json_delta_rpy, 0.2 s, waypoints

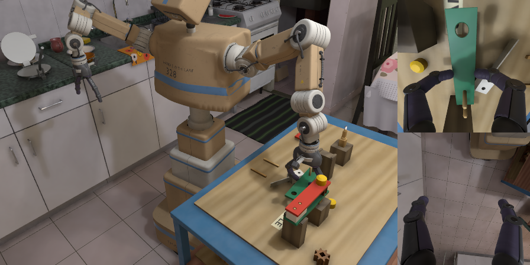R 371 -311 1017, 0 0 -100, 0 100 0, 126, tips 0 -74 146, 0 74 147. L 235 607 853, 0 0 -100, -9 -100 0, 33, tips 0 26 130, 0 -24 131. Base. Camera 1097 857 1630, -66 -52 -55, -59 80 -6

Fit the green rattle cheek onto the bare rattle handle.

{"right": {"position": {"x": 0.0, "y": -0.4, "z": -0.2}}, "left": {"position": {"x": -9.4, "y": 1.1, "z": 48.4}, "rotation": {"roll": 0.0, "pitch": 0.1, "yaw": 8.0}, "grip": 0.14, "thumb": {"thumb_x": 0.0, "thumb_y": -10.0, "thumb_z": -4.0}, "index": {"index_x": 0.0, "index_y": 14.0, "index_z": -6.0}}, "base": {"forward": 0.0, "left": 0.2, "turn_left": 0.0}}
